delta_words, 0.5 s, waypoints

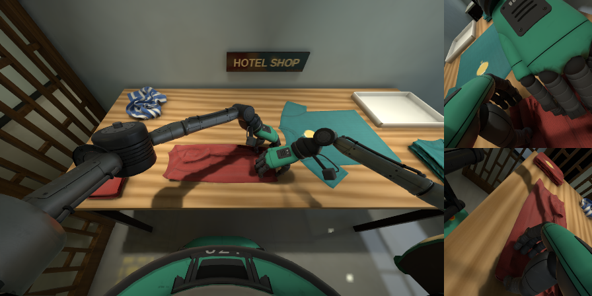R 177 502 252, -4 100 -1, -100 -4 -1, 46, tips 15 16 124, 21 77 125, 4 77 125, -13 78 121, -28 80 109. L 177 502 362, 4 100 0, -100 4 -1, 46, tips 15 -16 124, 21 -77 125, 4 -78 125, -12 -78 122, -28 -80 109. Base. Head 0 48. Camera 1323, 0 80 60, 100 0 0

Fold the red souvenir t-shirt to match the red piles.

R down 4 open 1t500500500i500501500m500500500l500500500 L down 3 tipaway 0 open 1t500500500i500500500m500500500r500500500l500500500 B500500500
